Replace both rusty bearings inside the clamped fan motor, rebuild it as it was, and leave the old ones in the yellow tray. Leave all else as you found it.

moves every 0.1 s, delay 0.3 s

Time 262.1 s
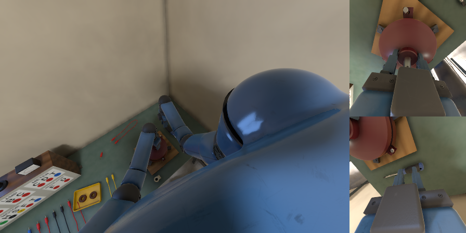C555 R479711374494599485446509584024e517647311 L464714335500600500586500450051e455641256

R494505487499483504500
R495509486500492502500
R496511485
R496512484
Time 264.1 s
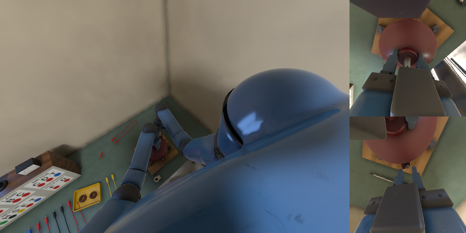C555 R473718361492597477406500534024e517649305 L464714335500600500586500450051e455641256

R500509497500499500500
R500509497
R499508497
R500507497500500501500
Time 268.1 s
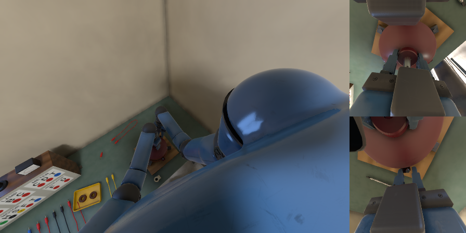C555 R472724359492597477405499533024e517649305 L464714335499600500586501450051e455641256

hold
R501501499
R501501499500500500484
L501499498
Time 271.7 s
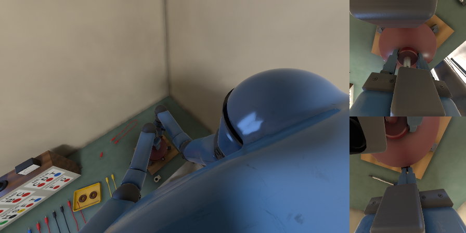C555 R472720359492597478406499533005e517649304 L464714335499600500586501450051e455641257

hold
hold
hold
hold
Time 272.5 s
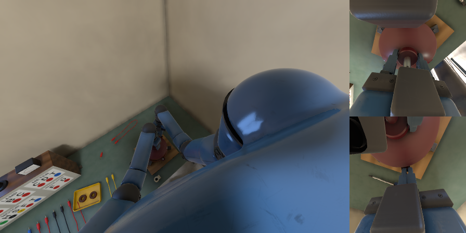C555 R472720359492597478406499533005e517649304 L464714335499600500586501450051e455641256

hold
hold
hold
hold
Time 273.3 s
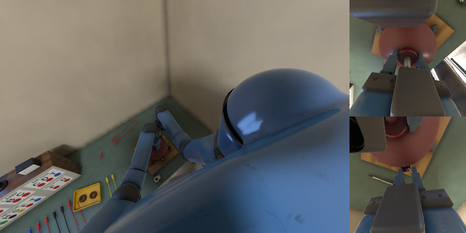C555 R472720359492597478406499533024e517649304 L464714335499600500586501450051e455641256

hold
hold
hold
hold
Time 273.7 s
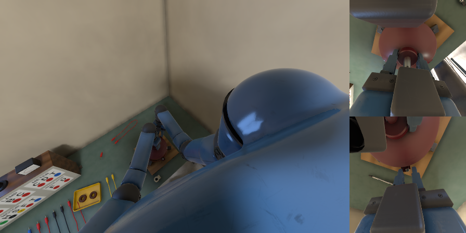C555 R472720359492597478406499533024e517649304 L464714335499600500586501450051e455641256

hold
hold
hold
hold
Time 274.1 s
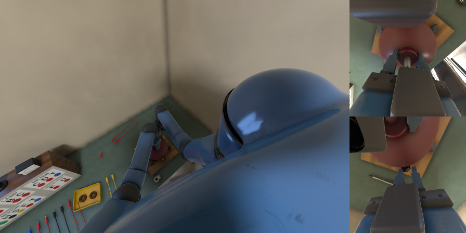C555 R472720359492597478406499533024e517649304 L464714335499600500586501450051e455641256

hold
hold
hold
hold
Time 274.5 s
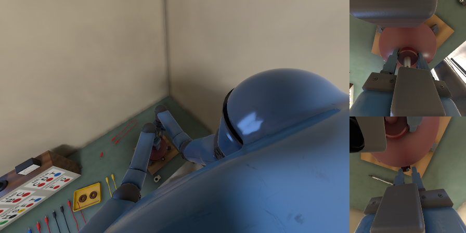C555 R472720359492597478406499533024e517649304 L464714335499600500586501450051e455641256

hold
hold
hold
hold
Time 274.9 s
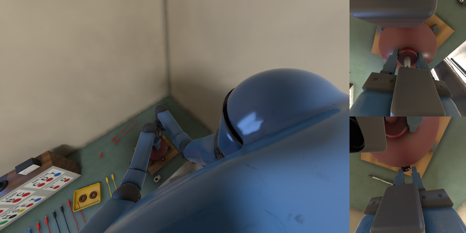C555 R472720359492597478406499533024e517649304 L464714335499600500586501450051e455641256

hold
hold
hold
hold
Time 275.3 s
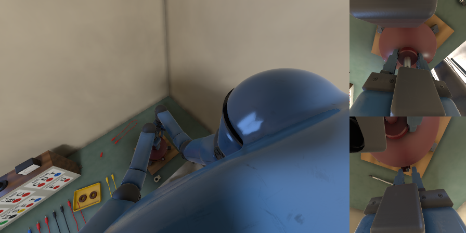C555 R472720359492597478406499533024e517649304 L464714335499600500586501450051e455641256

hold
hold
hold
hold
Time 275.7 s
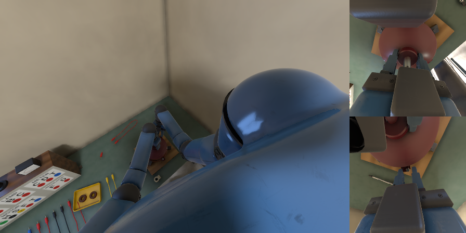C555 R472720359492597478406499533024e517649304 L464714335499600500586501450051e455641256

hold
hold
hold
hold
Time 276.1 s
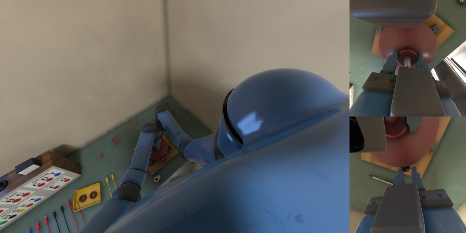C555 R472720359492597478406499533024e517649304 L464714335499600500586501450051e455641256

hold
hold
hold
hold
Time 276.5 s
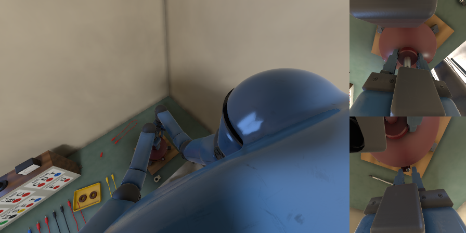C555 R472720359492597478406499533024e517649304 L464714335499600500586501450051e455641256

hold
hold
hold
hold
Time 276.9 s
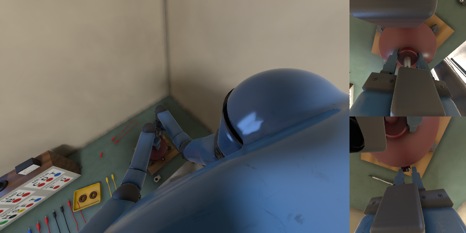C555 R472720359492597478406499533024e517649304 L464714335499600500586501450051e455641256

hold
hold
hold
hold
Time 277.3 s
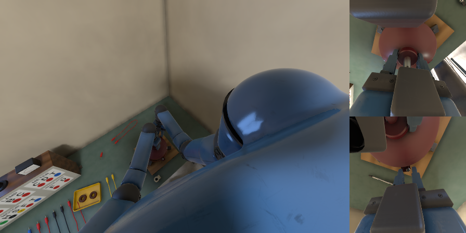C555 R472720359492597478406499533024e517649304 L464714335499600500586501450051e455641256

hold
hold
hold
hold
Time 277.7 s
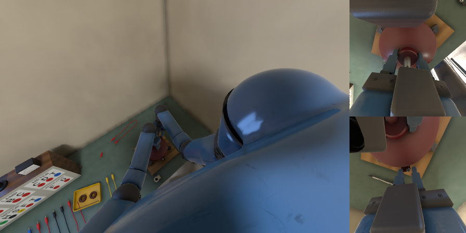C555 R472720359492597478406499533024e517649304 L464714335499600500586501450051e455641256

hold
hold
hold
hold
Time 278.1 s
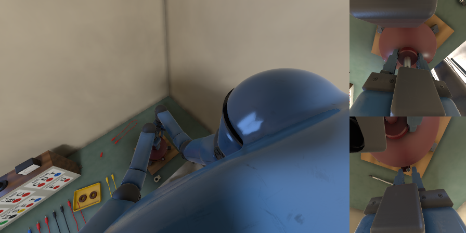C555 R472720359492597478406499533024e517649304 L464714335499600500586501450051e455641256

hold
hold
hold
hold
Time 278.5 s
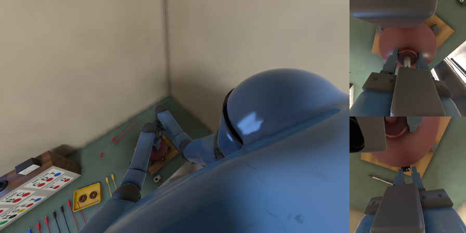C555 R472720359492597478406499533024e517649304 L464714335499600500586501450051e455641256

hold
hold
hold
hold
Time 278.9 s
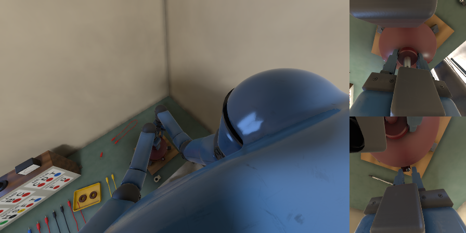C555 R472720359492597478406499533024e517649304 L464714335499600500586501450051e455641256

hold
hold
hold
hold
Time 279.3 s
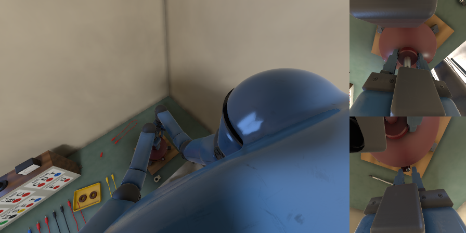C555 R472720359492597478406499533024e517649304 L464714335499600500586501450051e455641256

hold
hold
hold
hold
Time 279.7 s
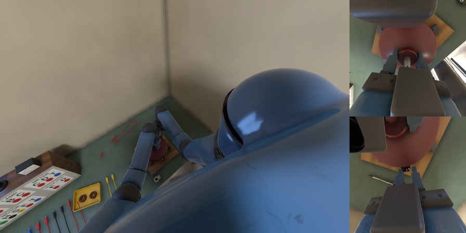C555 R472720359492597478406499533024e517649304 L464714335499600500586501450051e455641256

hold
hold
hold
hold
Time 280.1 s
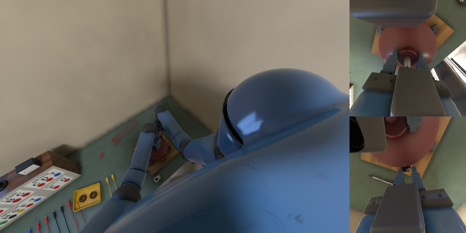C555 R472720359492597478406499533024e517649304 L464714335499600500586501450051e455641256

hold
hold
hold
hold
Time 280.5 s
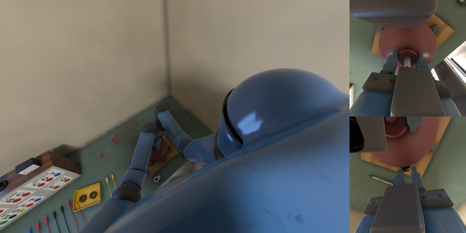C555 R472720359492597478406499533024e517649304 L464714335499600500586501450051e455641256

hold
hold
hold
hold
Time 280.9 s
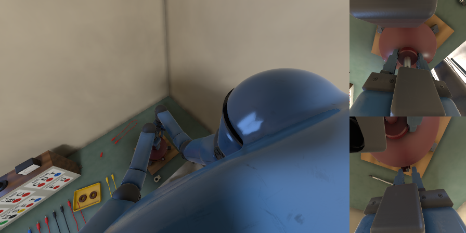C555 R472720359492597478406499533024e517649304 L464714335499600500586501450051e455641256

hold
hold
L501498499500499500500
L501498500500498500500
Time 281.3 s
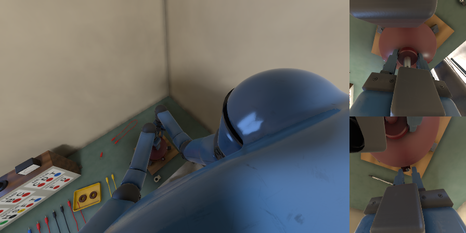C555 R472720359492597478406499533024e517649304 L464714335499600500586501450051e455641256

L501499500500498500500
L501499500500498500500
hold
hold
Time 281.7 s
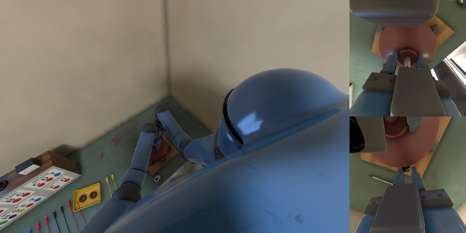C555 R472720359492597478406499533024e517649304 L464714335499600500587501451051e455641256

hold
hold
hold
hold
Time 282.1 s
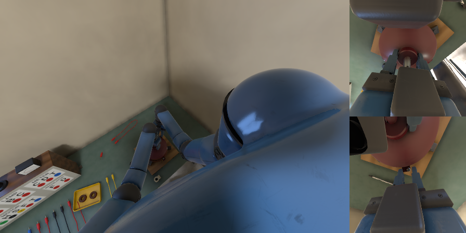C555 R472720359492597478406499533024e517649304 L464714335499600500588501453051e455641257

hold
hold
hold
hold
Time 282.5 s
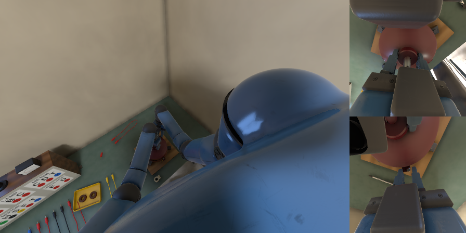C555 R472720359492597478406499533024e517649304 L464714335499600500588501453051e455641257

hold
hold
hold
hold
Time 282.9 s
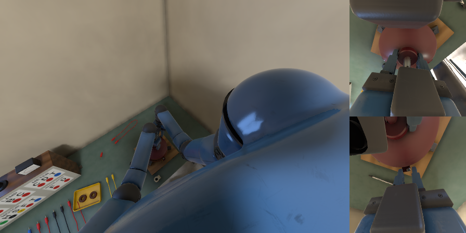C555 R472720359492597478406499533024e517649304 L464714335499600500588501453051e456641257

hold
hold
hold
L500500500
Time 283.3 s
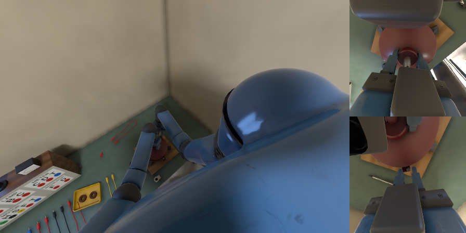C555 R472720359492597478406499533024e517649304 L464714335499600500588501453051e456641257

L500502500
L500503500
L501502500
hold
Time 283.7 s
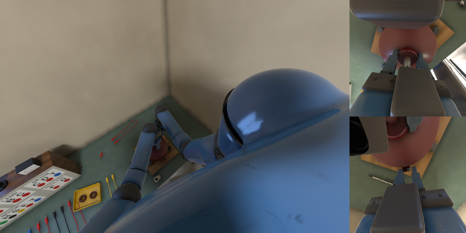C555 R472720359492597478406499533024e517649304 L464714335499600500588501452051e455641257

hold
hold
L500500500
L500501500
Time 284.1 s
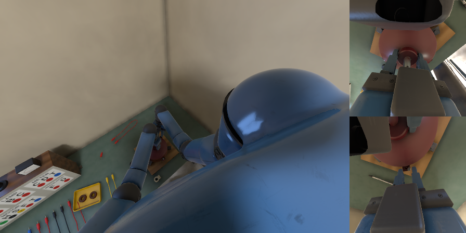C555 R472720359492597478406499533024e517649304 L464715335499600500588501452051e456641257

hold
hold
L501500500
L501501500500499500500
L501501500
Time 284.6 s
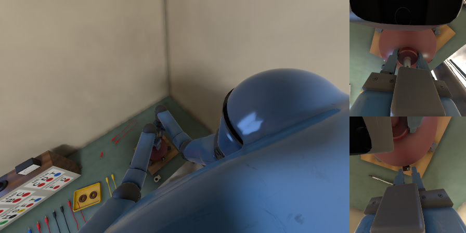C555 R472720359492597478406499533024e517649304 L464716335499600500588501452051e455641257

L501502500
L501503500
L501504500
hold
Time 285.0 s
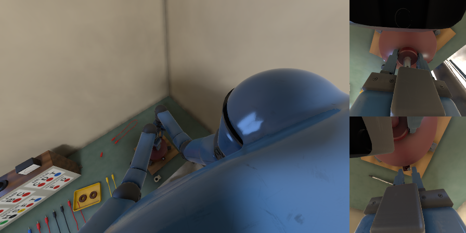C555 R472720359492597478406499533024e517649305 L464716335499600500588501453051e456641258

hold
L500503499501500500500
hold
hold
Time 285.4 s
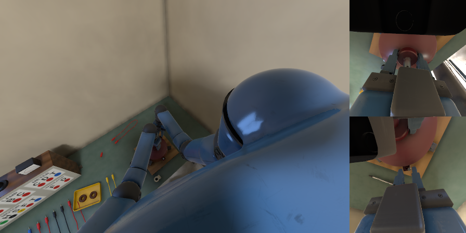C555 R472720359492597478406499533024e517649305 L464717336499600500588501453051e456640258

L500504499
L500505499
L500506499
L500508499
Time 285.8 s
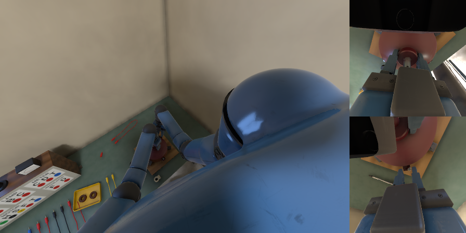C555 R472720359492597478406499533024e517649305 L464717335499600500589500454051e455641258

hold
hold
R500501501
hold
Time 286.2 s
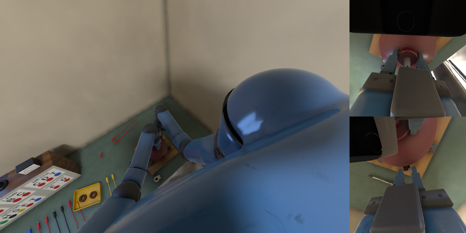C555 R472720359492597478406499533024e517649305 L464717336500600500589500454051e455640259

L500499502500500500500
hold
L500499501500500500500
R500500501
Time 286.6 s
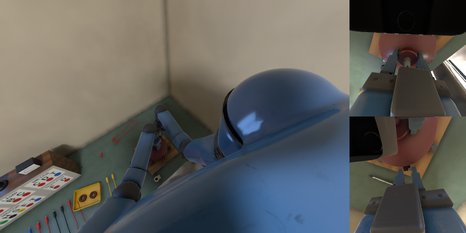C555 R472720359492597478406499533024e517649305 L464717336500600500589500454051e455641258

hold
hold
R498504501
R497508503
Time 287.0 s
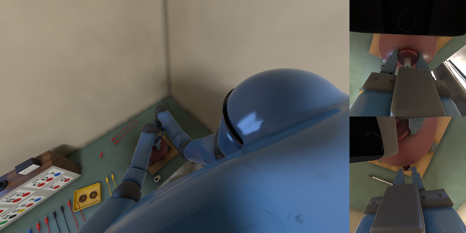C555 R472720359492597478406499533024e517649304 L464717335500600500589500454051e455641258

R497509503
R498508502
R499507500
R500506500
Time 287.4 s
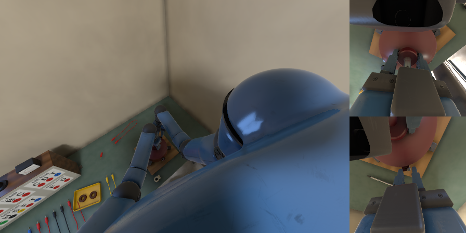C555 R471722360492597478406499533024e516649306 L464717336500600500589500454051e455640258

R500505500
R500505500
R500503501
hold
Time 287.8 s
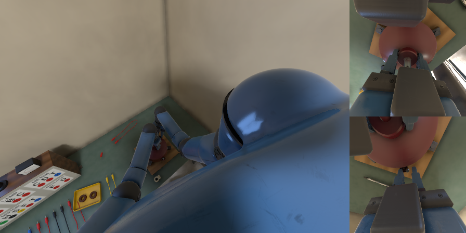C555 R470725360492597478406499533024e515648307 L464717336499600499589500454051e455640259

hold
R500502500500500500476
hold
hold
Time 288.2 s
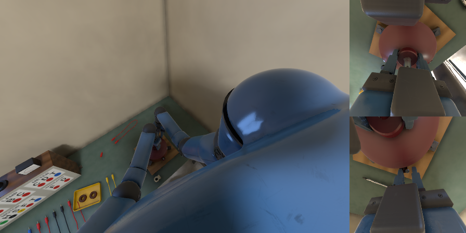C555 R470726360492597478406499533024e515648308 L464717336499600500589500454051e455640259

hold
hold
hold
hold
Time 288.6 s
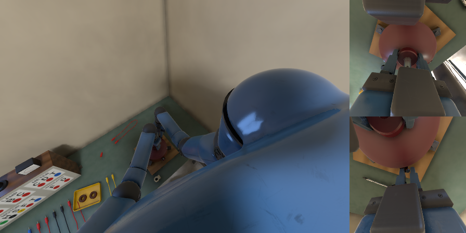C555 R470726360492597478406500533010e515648308 L464717336499600500589500454051e455640258

hold
L500500501
L500501501
R500500499
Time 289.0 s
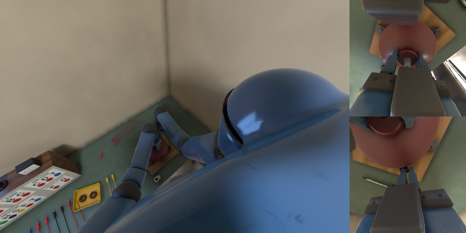C555 R470726361492597478406500533011e515648308 L464717336499600500589500454051e455640258

R501499499
R501498499
R500497499
hold
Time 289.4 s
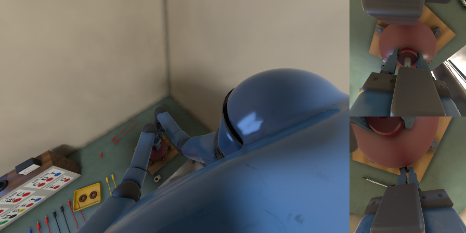C555 R470726361492597478406499533010e515648308 L464717336500600500589500454051e455640259

R500496500
hold
R500496500
R501495501
